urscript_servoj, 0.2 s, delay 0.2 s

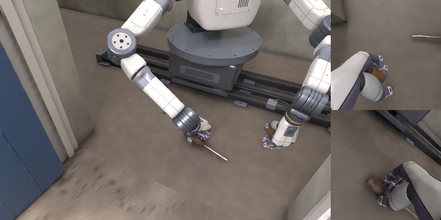R joints 53 51 -90 84 110 -65 -107, 403 -242 22, -1 0 -100, -59 81 0, 20, tips 16 28 124, 20 63 126, 4 62 125, -13 60 122, -28 59 109. L joints 70 5 -92 53 -93 76 -149, 531 -17 110, -69 9 -71, -67 30 68, 11, tips 14 -29 123, 22 -52 99, 3 -58 116, -12 -51 94, -20 -32 80. Torso joints 22. Base. Camera 977 -542 746, -71 22 -67, 29 96 1
servoj([0.9292, 0.8868, -1.5738, 1.4638, 1.9161, -1.1297, -1.8694]) # right
rq_move(203) # right
set_thumb([0.016, 0.028, 0.124]) # right
set_index([0.020, 0.063, 0.126]) # right
set_middle([0.004, 0.062, 0.125]) # right
set_ring([-0.013, 0.060, 0.122]) # right
set_little([-0.028, 0.059, 0.109]) # right
servoj([1.2245, 0.0906, -1.6126, 0.9326, -1.6186, 1.3308, -2.5987]) # left
rq_move(227) # left
set_thumb([0.014, -0.029, 0.123]) # left
set_index([0.022, -0.052, 0.099]) # left
set_middle([0.003, -0.058, 0.116]) # left
set_ring([-0.012, -0.051, 0.094]) # left
set_little([-0.020, -0.032, 0.080]) # left
set_torso([0.022])
set_base([0.000, 0.000, 0.0000])

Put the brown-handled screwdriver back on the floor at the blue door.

servoj([1.0237, 0.9598, -1.5765, 1.6057, 1.9125, -1.1373, -1.6820]) # right
rq_move(241) # right
set_thumb([0.017, 0.052, 0.116]) # right
set_index([0.020, 0.047, 0.121]) # right
set_middle([0.004, 0.058, 0.123]) # right
set_ring([-0.012, 0.057, 0.120]) # right
servoj([1.2249, 0.0910, -1.6129, 0.9337, -1.6195, 1.3301, -2.5978]) # left
rq_move(255) # left
set_thumb([0.012, -0.034, 0.122]) # left
set_index([0.022, -0.052, 0.098]) # left
set_middle([0.003, -0.057, 0.116]) # left
set_ring([-0.011, -0.048, 0.091]) # left
set_little([-0.017, -0.033, 0.081]) # left
set_base([0.000, 0.000, -0.0004])
